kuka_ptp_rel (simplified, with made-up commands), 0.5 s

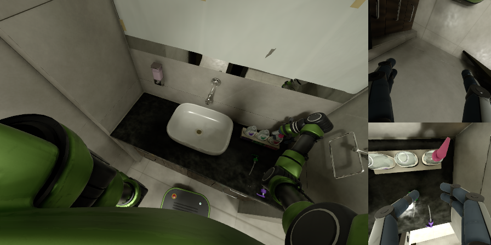R joints 30 27 77 31 -110 75, 575 -470 204, 5 -19 -98, -13 -97 18, 42, tips 0 -30 145, 12 29 146, -12 29 147. L joints 73 -3 103 -35 -106 -66, 134 593 122, 7 19 -98, -98 -19 -10, 126, tips 0 75 145, 12 -74 147, -12 -74 146. Torso joints 814. Base. Camera 100 17 955, 51 13 -85, 24 -97 0

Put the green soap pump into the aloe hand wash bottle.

R: PTP_REL {A1 1.27, A2 -8.04, A3 -2.93, A4 4.60, A5 7.23, A6 2.90}
L: PTP_REL {A1 -0.02, A2 0.03, A3 -0.06, A4 0.00, A5 0.00, A6 0.03}
